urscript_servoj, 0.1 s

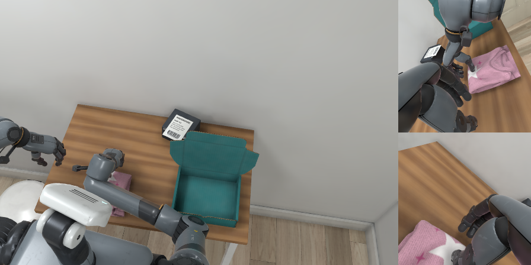R joints 44 5 -69 88 7 -85 74, 506 159 45, 0 0 -100, 99 13 0, 31, tips 17 23 123, 26 70 125, 6 71 124, -15 71 121. L joints -42 101 30 125 122 -46 -48, 419 327 151, 0 0 -100, -47 88 0, 25, tips 17 -26 124, 25 -67 125, 6 -68 125, -14 -68 121. Torso joints 638. Base. Camera -161 -246 1323, 59 8 -81, 24 -97 8
servoj([0.7709, 0.0947, -1.1986, 1.5439, 0.1249, -1.4753, 1.2972]) # right
rq_move(174) # right
set_thumb([0.017, 0.023, 0.123]) # right
set_index([0.026, 0.070, 0.125]) # right
set_middle([0.006, 0.071, 0.124]) # right
set_ring([-0.015, 0.071, 0.121]) # right
servoj([-0.7319, 1.7569, 0.5278, 2.1760, 2.1346, -0.8015, -0.8379]) # left
rq_move(188) # left
set_thumb([0.017, -0.026, 0.124]) # left
set_index([0.025, -0.067, 0.125]) # left
set_middle([0.006, -0.068, 0.125]) # left
set_ring([-0.014, -0.068, 0.121]) # left
set_torso([0.638])
set_base([0.000, 0.000, 0.0000])

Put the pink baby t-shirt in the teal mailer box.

servoj([0.7656, 0.0962, -1.2146, 1.5245, 0.1195, -1.4490, 1.3092]) # right
rq_move(172) # right
set_thumb([0.017, 0.023, 0.124]) # right
set_middle([0.006, 0.070, 0.124]) # right
set_index([0.026, -0.068, 0.124]) # left
set_middle([0.006, -0.067, 0.124]) # left
set_ring([-0.014, -0.067, 0.121]) # left
set_base([0.000, 0.000, -0.0001])
